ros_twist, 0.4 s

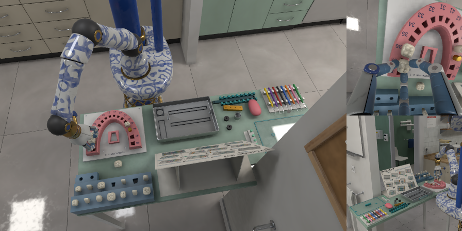R 449 -248 79, -18 14 -97, 38 92 7, 25, tips 0 -21 146, 18 10 146, -18 10 146. Base. Camera 934 15 1030, -48 11 -87, 21 98 0

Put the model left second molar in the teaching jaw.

twist: {linear: {x: 0.000, y: 0.001, z: -0.024}, angular: {x: 0.00, y: 0.00, z: 0.00}}
gripper: {position: 0.011}
thumb: {thumb_x: 0.000, thumb_y: 0.000, thumb_z: 0.000}
index: {index_x: 0.000, index_y: 0.000, index_z: 0.000}
middle: {middle_x: 0.000, middle_y: 0.000, middle_z: 0.000}
cmd_vel: {linear: {x: 0.000, y: 0.000}, angular: {z: 0.000}}
